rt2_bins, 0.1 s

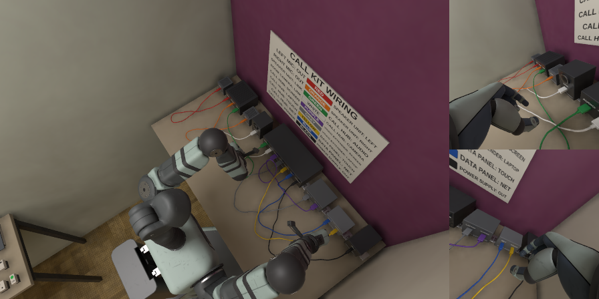R 481 -219 209, 9 21 -97, 94 -33 1, 12, tips 12 22 104, 12 57 105, 6 37 62, -8 34 55. L 459 256 175, 43 5 -90, 9 -100 -1, 15, tips 13 -20 104, 13 -58 105, 5 -36 62, -8 -34 55. Base. Camera 181 -236 1411, 16 39 -91, 83 -55 -9

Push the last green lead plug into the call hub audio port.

1 128 128 128 128 128 128 215 128 128 128 128 128 128 128 128 128 128 128 128 128 128 128 128 128 128 209 128 128 128 128 128 128 128 128 128 128 128 128 128 128 128
